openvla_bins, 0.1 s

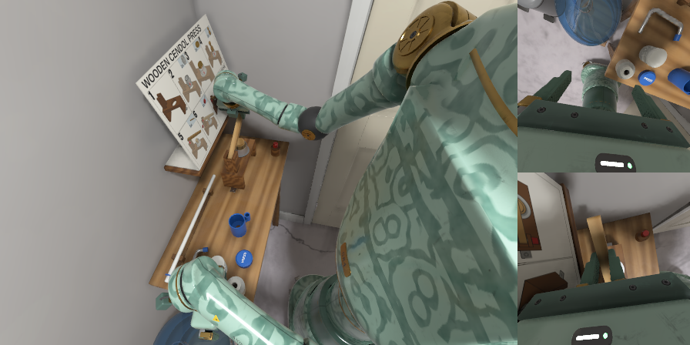R -73 -223 921, 11 18 98, 98 16 -15, 18. L -97 321 571, 5 62 78, 7 -78 62, 110. Base. Camera 1620, -5 -62 -78

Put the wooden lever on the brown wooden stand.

128 128 130 126 126 129 37 128 128 128 128 128 128 255 128 128 128
